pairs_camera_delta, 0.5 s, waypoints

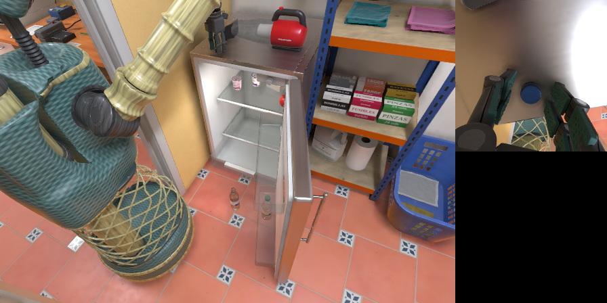R -47 -517 1261, 9 66 75, 55 59 -59, 53. Camera 1541, -9 -65 -75

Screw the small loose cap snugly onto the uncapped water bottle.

position x=+1 y=+1 z=+2 rotation rx=+0.2 ry=+0.3 rz=-0.3 grip=-53
